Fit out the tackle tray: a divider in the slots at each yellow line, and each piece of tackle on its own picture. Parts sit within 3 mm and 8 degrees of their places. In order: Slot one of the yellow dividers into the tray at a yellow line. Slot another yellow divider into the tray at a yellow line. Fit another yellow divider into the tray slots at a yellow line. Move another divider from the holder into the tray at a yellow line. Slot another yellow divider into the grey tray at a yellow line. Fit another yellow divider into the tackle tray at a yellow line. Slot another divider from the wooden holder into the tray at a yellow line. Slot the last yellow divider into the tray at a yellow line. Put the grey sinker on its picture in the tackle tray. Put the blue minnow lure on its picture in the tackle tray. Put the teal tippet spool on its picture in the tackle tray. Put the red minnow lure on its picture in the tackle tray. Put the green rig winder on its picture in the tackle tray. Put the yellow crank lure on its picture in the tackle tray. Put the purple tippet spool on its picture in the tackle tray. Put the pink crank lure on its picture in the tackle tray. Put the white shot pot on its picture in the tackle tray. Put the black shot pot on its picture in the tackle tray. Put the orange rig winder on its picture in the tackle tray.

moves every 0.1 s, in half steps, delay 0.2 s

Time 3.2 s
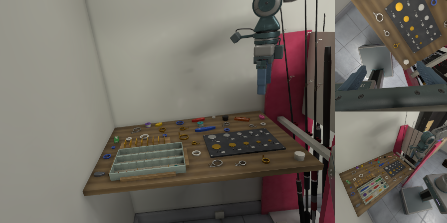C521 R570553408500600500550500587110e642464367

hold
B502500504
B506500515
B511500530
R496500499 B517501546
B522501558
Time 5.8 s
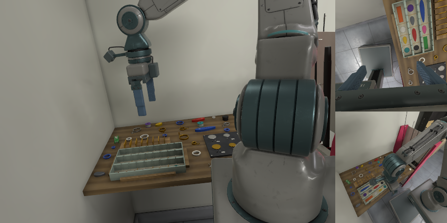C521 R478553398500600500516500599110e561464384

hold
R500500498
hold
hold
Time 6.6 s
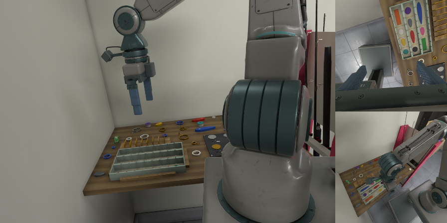C521 R478553398500600500517500599110e560464384

R489522528495532503500e489512520
R485534544495548503500e482518531
R484546558495562503500e475522535
R484558566495574503500e468524537
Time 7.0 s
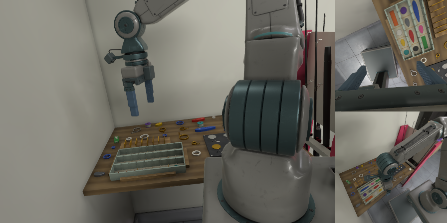C521 R476557404498600498538503593110e557466388

R488568573496580501500e464526538
R493574579497582497500
R499578578499582496500
R506576574501576494500
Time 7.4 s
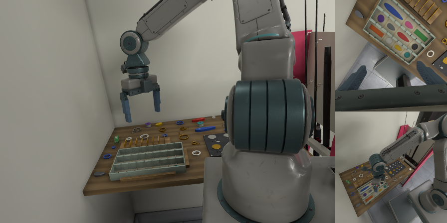C521 R473571419496600496581506558110e550472396

R511566565503568495500
R511554554505554495500e465516516
R511540540505540495500
R507522522503524497500
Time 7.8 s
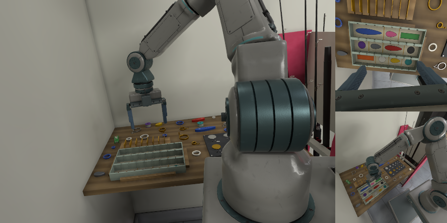C521 R475585433499600498599502512110e542477402

R504508509502510499500
hold
hold
R501510511500498500460e507516512
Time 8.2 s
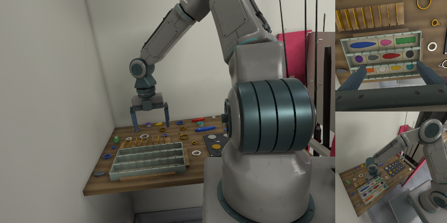C521 R476588436500600500600500501110e539478403

R505522528500498500460e516534527
R512542552500500500460e515552539
R519556573500500500460e517572548
R520568583500500500460e518588552
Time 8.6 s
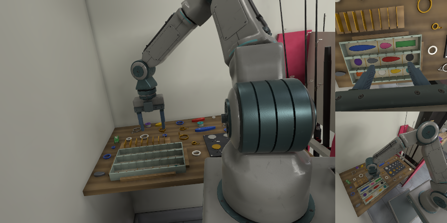C521 R477592442500600500600500501058e542484408

R521570588500500500485e511588546
R519564581
R516554570502498500500
R510538550
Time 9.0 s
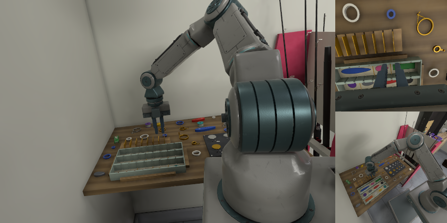C521 R481605457500600499600500501016e544498416

R505524528
R501510513
hold
hold
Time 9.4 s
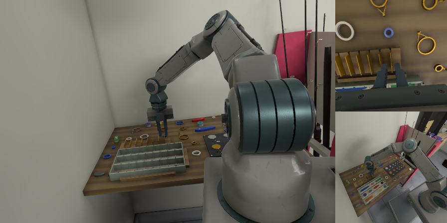C521 R482612467500600500600500502016e543509420

hold
hold
hold
R500498500
R502498500
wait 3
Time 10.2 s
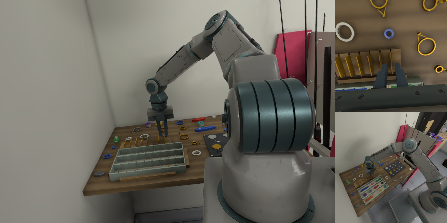C521 R483612467500600500600500502016e543509420

R500510502
R498520501
R498526501
R500526500
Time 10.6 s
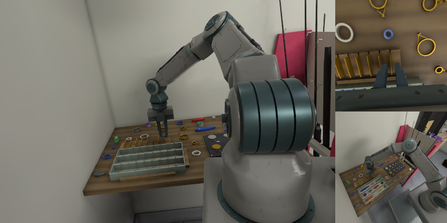C521 R483613467500600500600500502016e543509420

R502520500
R500512500
hold
hold
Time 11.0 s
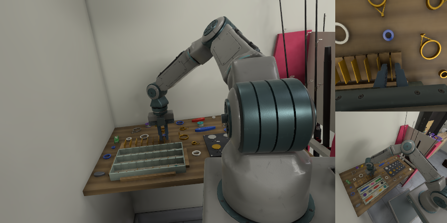C521 R482618467500600500600500502016e542513421

R500500500500500500484
hold
hold
hold
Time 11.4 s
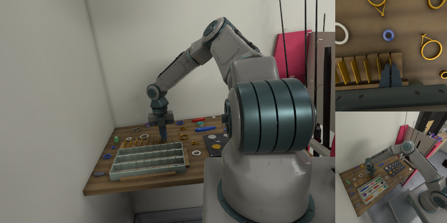C521 R482618467500600500600500502001e542513421

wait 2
R498488500
R498474500
R500460500
R501454496
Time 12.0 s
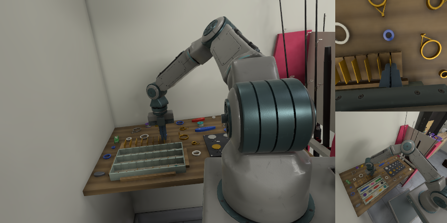C521 R482616467500600500600500502001e542512421

R502458484
R504466468
R507478440
R511486416
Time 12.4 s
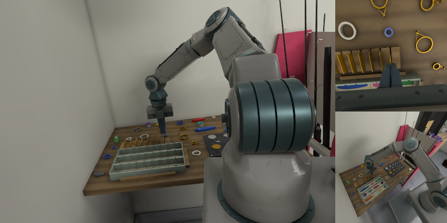C521 R483608464500600500600500502001e544505418

R514496401
R515504397e520460478
R515514405e524480487
R512518418e515488491
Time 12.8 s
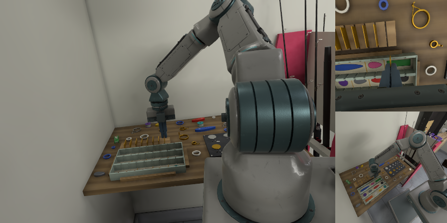C521 R486606444500600501600500502001e549494413

R508516442
R503512464
R502506484
hold
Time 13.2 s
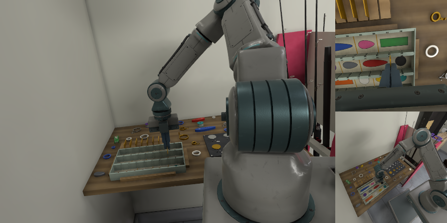C521 R488610431500600500600500502001e550492412

R500500500
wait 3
R498502500
R496504499
R496508499
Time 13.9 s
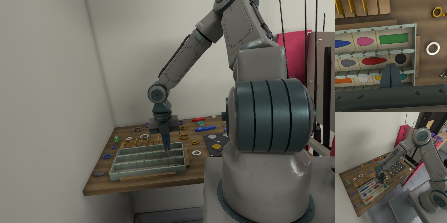C521 R488610431500600500600500502001e550492412

R498510500
R498512500
R500512500
R500512500
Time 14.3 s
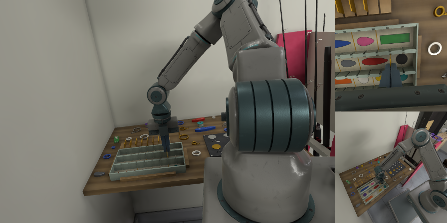C521 R487612431500600500600500502001e549493413

R500512500e504516507
R500512500e510520509
R500510500e512522509
R500510500e508518508
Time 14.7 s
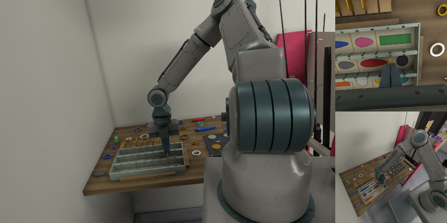C521 R487614431500600500600500502001e549495414

R500512500
R500512500
R500512500
R500508500500500500515
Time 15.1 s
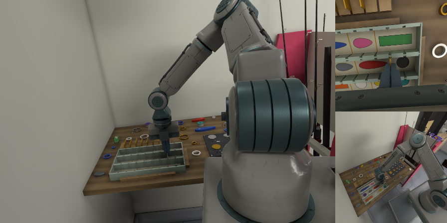C521 R487616431500600500600500502001e551499415

R500504500
hold
hold
hold
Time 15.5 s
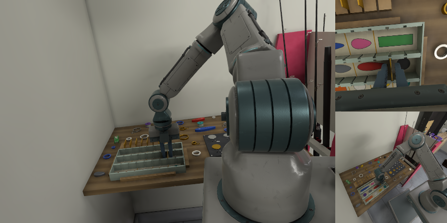C521 R487618431500600500600500502016e550500416

hold
R500492500
R500484500
R500474500
R500470502
R497466514
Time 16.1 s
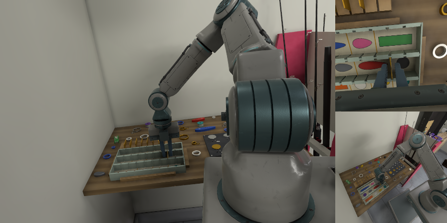C521 R487616431500600500600500502016e551499415

R492468531
R481474559
R475484584
R471496600
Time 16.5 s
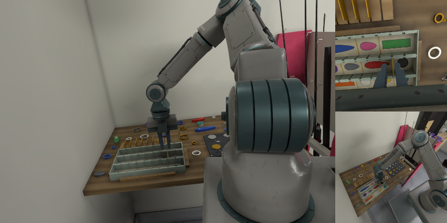C521 R486609435500600500600500502016e552496414

R471508602
R472516594
R476518581
R482516557
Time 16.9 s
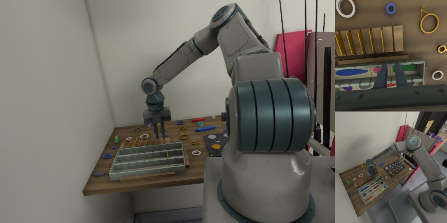C521 R479609458500600499600500502016e546508420

R489512534
R494508515
hold
hold
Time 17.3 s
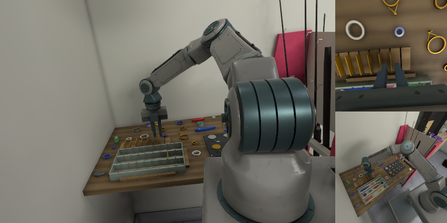C521 R476612467500600500600500502016e542514422

hold
R500508500
R500518500
R500526500
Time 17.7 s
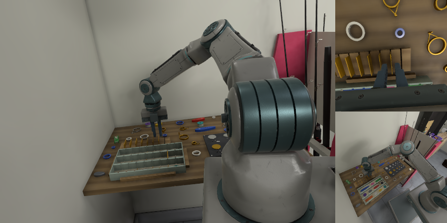C521 R476613467500600500600500502016e541515422

R500526500
R500520500
R502510500
hold
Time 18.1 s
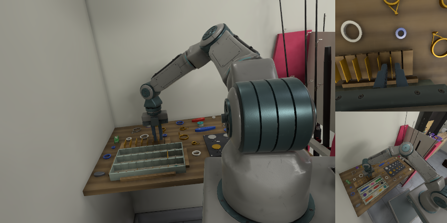C521 R476618467500600500600500502016e540518423

R500500500
R500500500500500500484
hold
R500500500
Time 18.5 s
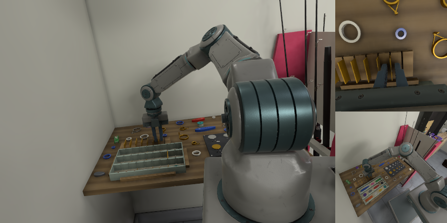C521 R476618467500600500600500502001e540518423

hold
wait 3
R500488500
R500474500
R500460500
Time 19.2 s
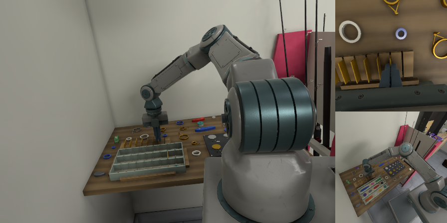C521 R476618467500600500600500502001e540518423

R499454498
R504456484
R507464465
R516472436
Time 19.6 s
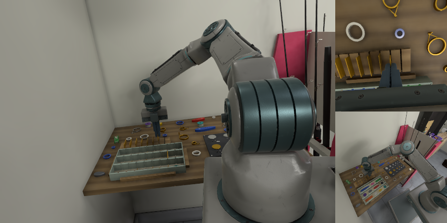C521 R476610467500600500600500502001e542512421

R520482410
R524492395
R524500388
R526508389
